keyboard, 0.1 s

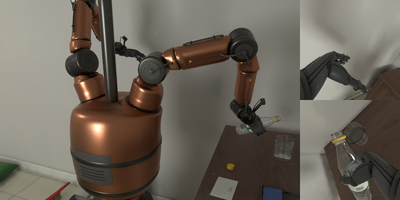R 512 493 1167, 49 19 85, 36 84 -40, 38, tips 13 13 104, 17 64 104, 3 63 108, -11 69 102. L -46 232 1537, 76 56 -34, -40 -1 -92, 81, tips 13 10 103, 18 -89 104, 3 -89 105, -11 -90 102. Camera 617, -1 30 95, 100 3 0

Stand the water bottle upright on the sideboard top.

R> a6 r3 w3 k2 q2 l3 x15
